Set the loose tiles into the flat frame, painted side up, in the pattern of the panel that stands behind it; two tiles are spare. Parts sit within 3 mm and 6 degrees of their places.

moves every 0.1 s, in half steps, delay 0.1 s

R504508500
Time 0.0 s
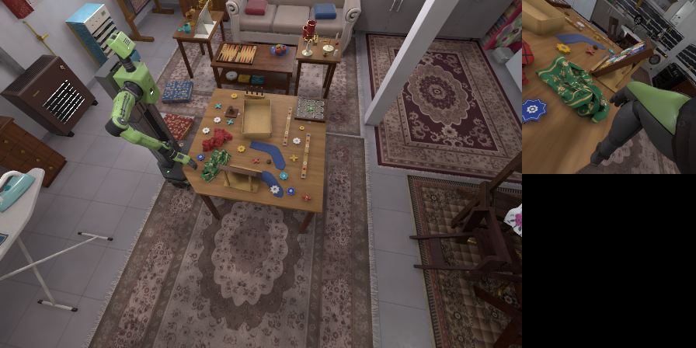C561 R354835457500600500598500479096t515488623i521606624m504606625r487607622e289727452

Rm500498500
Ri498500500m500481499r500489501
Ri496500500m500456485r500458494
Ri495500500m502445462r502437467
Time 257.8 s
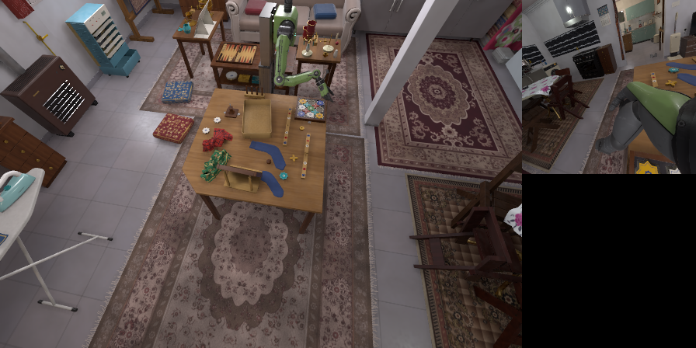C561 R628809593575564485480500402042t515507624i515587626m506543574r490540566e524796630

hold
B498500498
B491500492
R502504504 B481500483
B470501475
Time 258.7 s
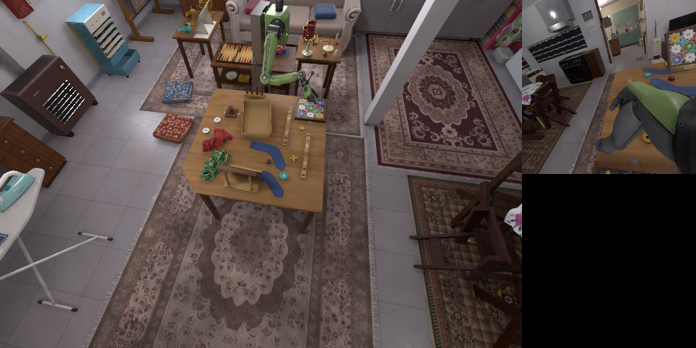C561 R585809588572564474467500406042t515507624i515587626m506543574r490540566e487796639

B436503444
B432503442
B431504440
B431504439
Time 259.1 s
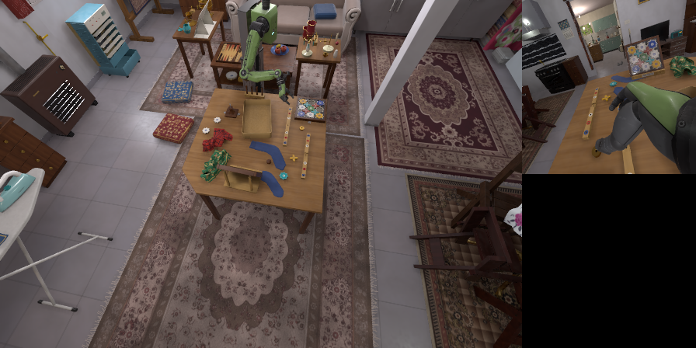C561 R530809590567564462451500413042t515507624i515587626m506543574r490540566e443796657

B433504442
B437503446
B442503450
B447503454
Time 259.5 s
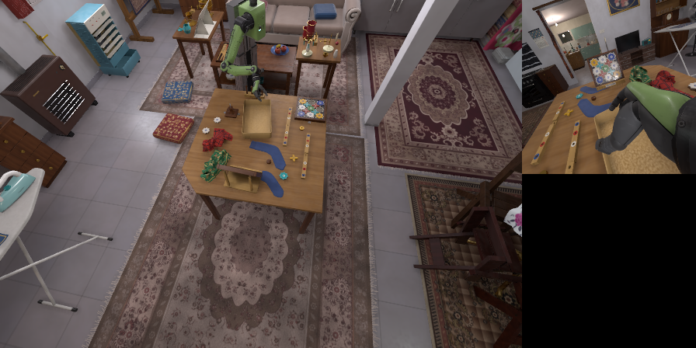C561 R485809600561564453438500421042t515507624i515587626m506543574r490540566e413796676

B454502460
B463502469
B473501477
B483501486
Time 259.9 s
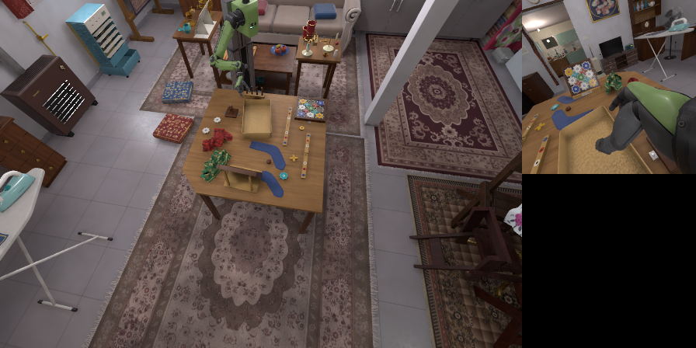C561 R449809613554564445429500429042t515507624i515587626m506543574r490540566e384796700

R510508497 B492501494
hold
R506506498
hold
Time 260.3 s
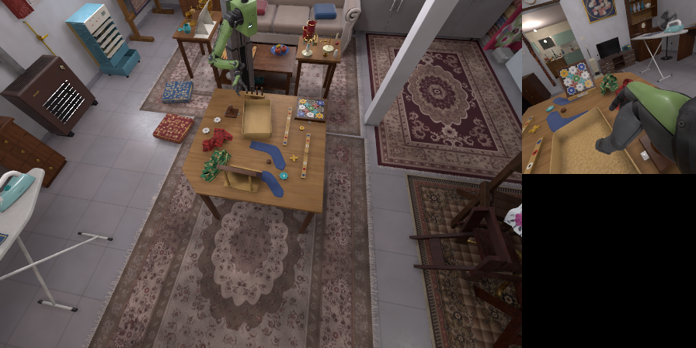C561 R448809614554564445429500430042t515507624i515587626m506543574r490540566e383796702

hold
hold
hold
hold
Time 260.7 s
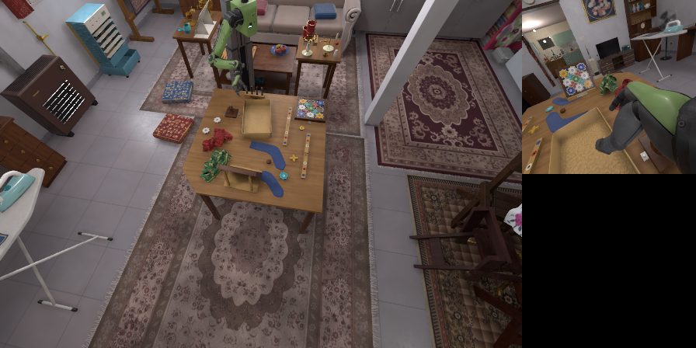C561 R447809614554564445428500430042t515507624i515587626m506543574r490540566e383796702

hold
R485512491502508498500t500492500i500508500 B500500500
R464522477502516498500t500488500i500511500
R442534465504522498500
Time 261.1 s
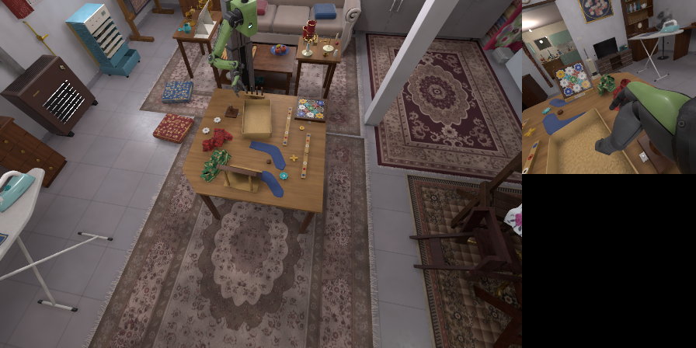C561 R443811611551564443425502434052t515501624i515594626m506543574r490540566e382795702

R427542460504524498500
R417544463502524500500
R412542467502520504500
R412546473503516510500
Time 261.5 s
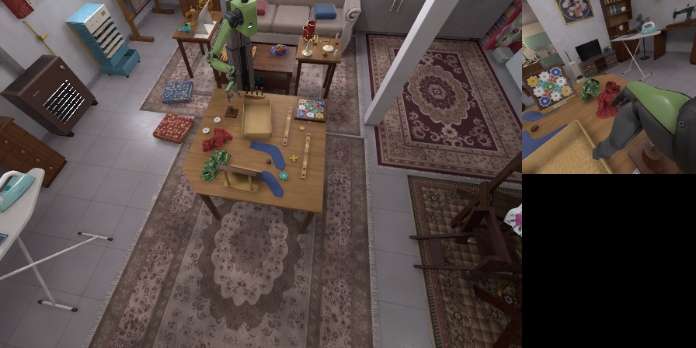C561 R428818604542565437416503446060t515496624i515598625m506543574r490540566e379792701

R411548479503512510500
R411550485502514504500
R411554487500516498500
R413562487498510494500
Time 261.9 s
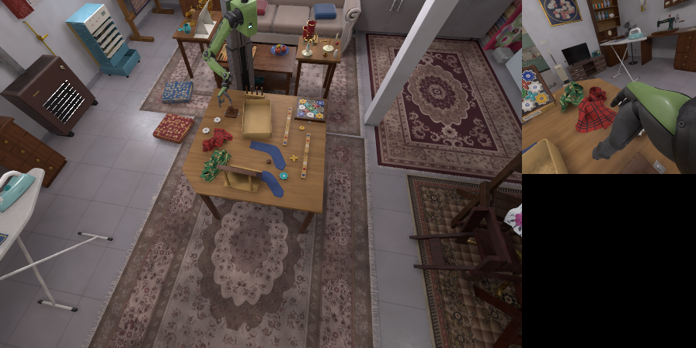C561 R405829599532568434410501457060t515496624i515598625m506543574r490540566e372786702

R419566490498502494500
R426566494500492498500
R434566501502484500500
R443564510504478502500
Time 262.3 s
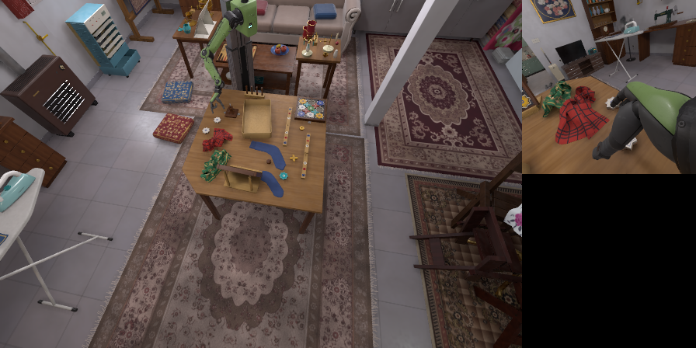C561 R389842597537567436412503452060t515496624i515598625m506543574r490540566e369785704

R453560516504472504500
R460554521504470504500
R466550525502470506500
R474538524502474506500
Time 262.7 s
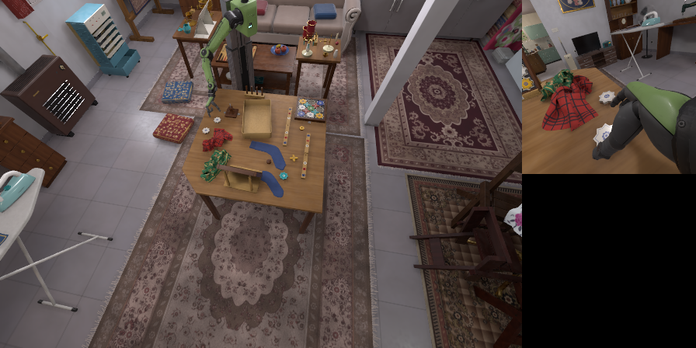C561 R381853601546570445422502437060t515496624i515598625m506543574r490540566e368786706

R483528519500482504500
R493516512500490502500
hold
hold
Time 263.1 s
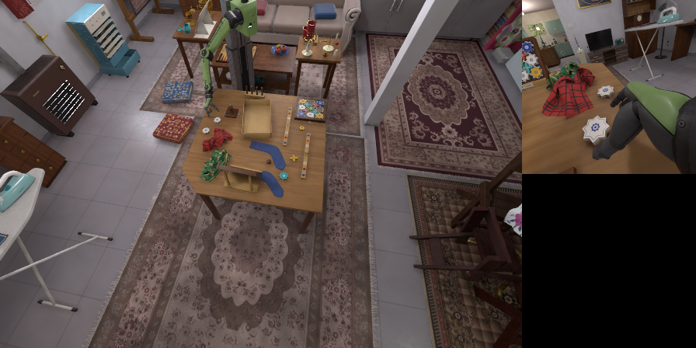C561 R378857605551571451430500428060t515496624i515598625m506543574r490540566e368787708

R500502498
R500504496t500505500i500496500
R511512483498506500500t500506500
R524522470498512502500i500496500
R531530464498514502500t500505500i500496500
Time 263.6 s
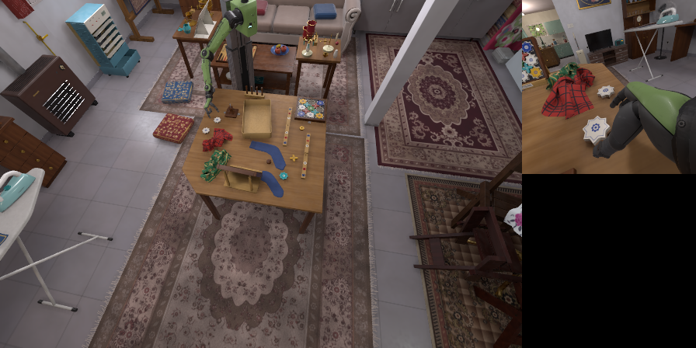C561 R379859602549571449428500430053t515500624i515594626m506543574r490540566e373791707

R529536468500512500500t500506500i500496500
R518536479502508500500t500506500i500496500
R509530491502506500500t500505500i500496500
R502518496t500505500i500496500
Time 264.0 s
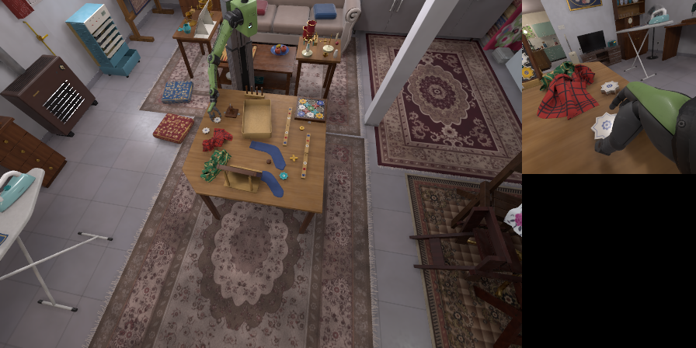C561 R384866597545571446423500436044t515507624i515589626m506543574r490540566e384797702

R500510500t500505500i500496500
R500506500t500504500i500496500
Rt500504500i500496500
Rt500503500i500496500
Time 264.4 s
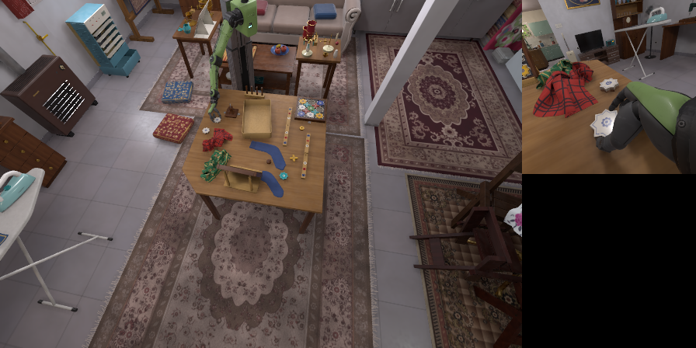C561 R384867597544571446423500437038t515511624i515585626m506543574r490540566e386797701

R500502500t500503500i500495500
Rt500498500i500499500
Rt501505500i501495500r500500499
Rt501513499i501488499m500500497r500500497
Rt501518498i501483498
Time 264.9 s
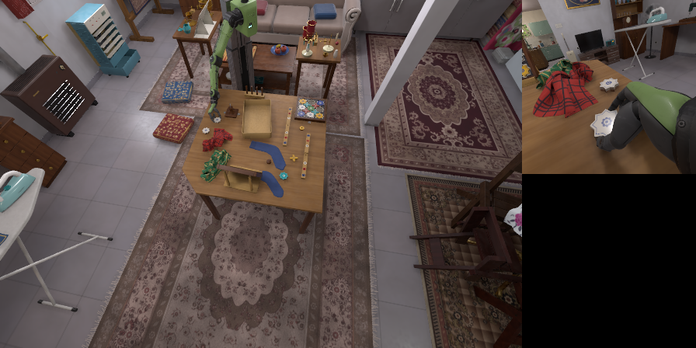C561 R384867597544571446423500437034t515513624i515581626m506543574r490540565e386797701

Rm500500497r500500497
Rt502518497i502481497m500500497r500500497
Rm500500497
Rm500500497r500500497
Rt501517497m500500497r500501497
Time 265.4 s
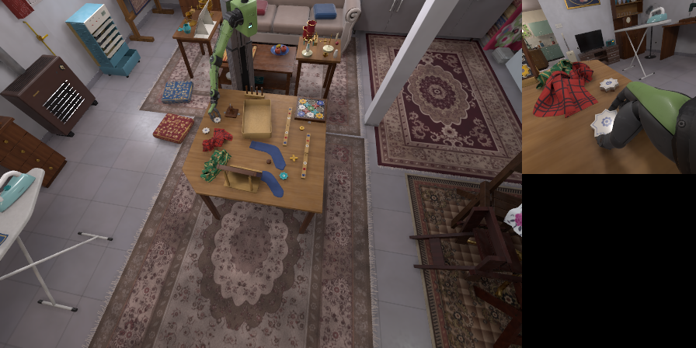C561 R384867597544571446423500437031t515515624i515580626m506543568r490540560e386797701

R500504500
Rm500500497r500501498
hold
Rm500501497r500501498
hold
R500496500
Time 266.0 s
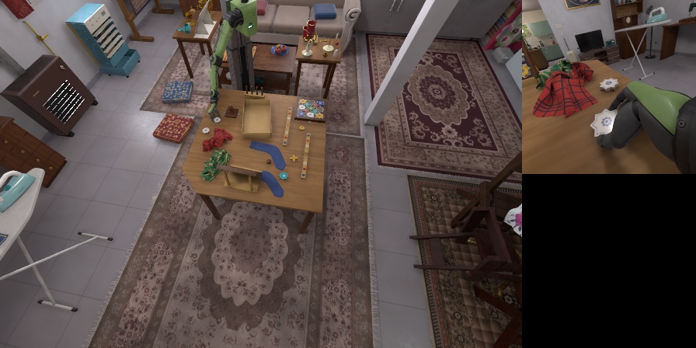C561 R384867596544571446423500437032t515515624i515580626m506544564r490542557e386797701

R500486500
R507472492498502500500
R517458481496504500500
R536442473496504500500
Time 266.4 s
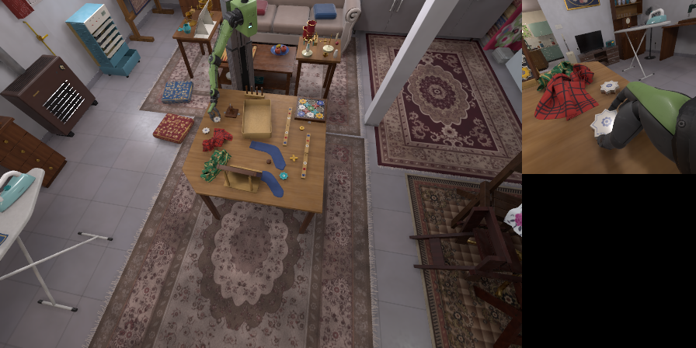C561 R385863595544571445422500437032t514515624i515580626m506544563r490542556e382795702

R552432472496506500500
R562426481496506500500
R567424489496506500500
R568424499496506498500
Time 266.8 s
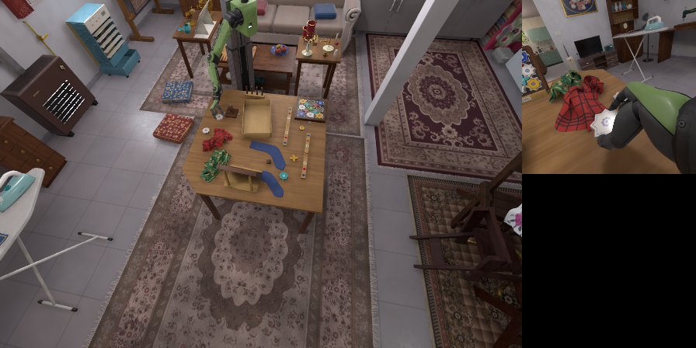C561 R394849590542569441420498440032t514515624i515580626m506544563r490542556e380793701

R569426509496506498500
R569428517496506500500
R568428527496506500500
R566428535496506498500
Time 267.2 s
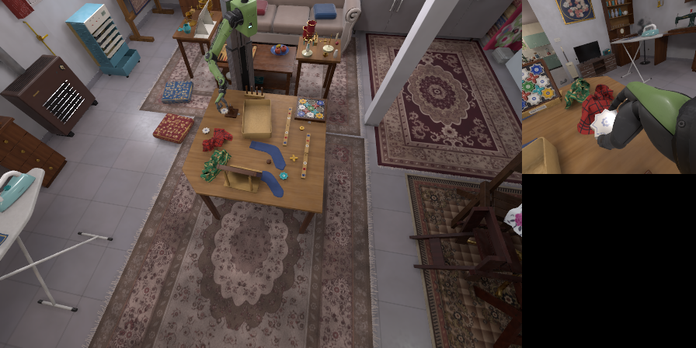C561 R410830592539568437417497445032t514515624i515580626m506544563r490542556e376789700

R563432543496506498500t503517498m500501500r500501500
R560434549498504500500
R556436556498504500500
R551438562498506498500
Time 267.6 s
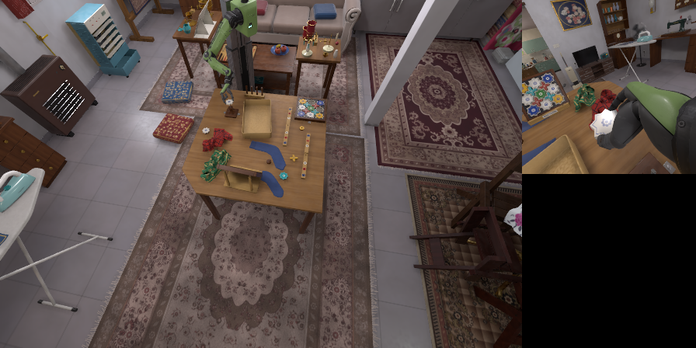C561 R421815600537566435415497448032t515515624i515580626m506545563r490543556e375787699

R547440570498506498500
R542444575498504498500
R538448579500504498500
R530458577500504496500
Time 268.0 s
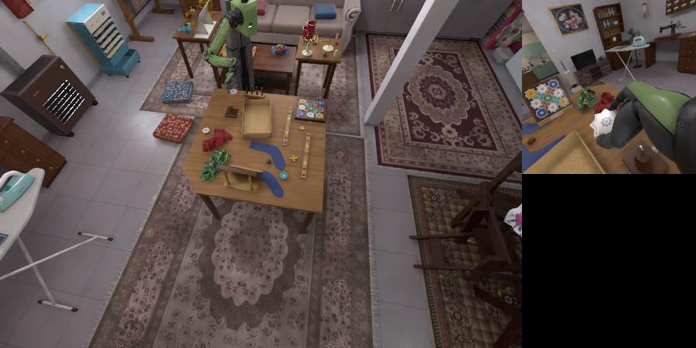C561 R431800617535565432412498452033t516515624i515580626m506545563r490543556e374785699

R525474568
R516488547502500498500
R508500521
R506504504t501518497
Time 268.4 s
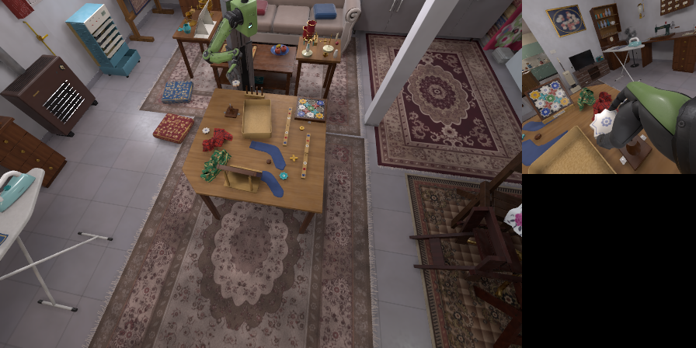C561 R434794629535564432412500453033t516515624i515579626m506545563r490543556e374786699

hold
R504504500
hold
hold
R504504500
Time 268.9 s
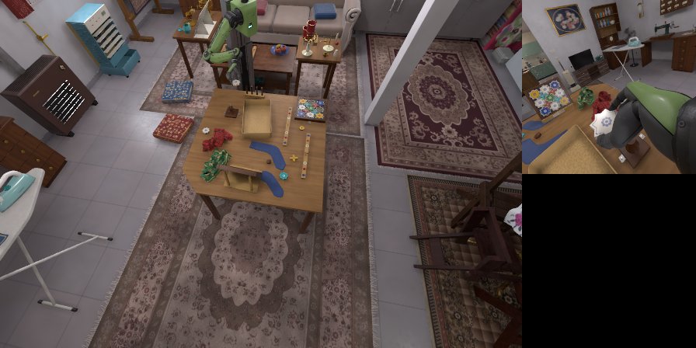C561 R434794629536565433412500453032t515515624i515580626m506545563r490543556e375786699

hold
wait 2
B503500503
B510500512
B521500525
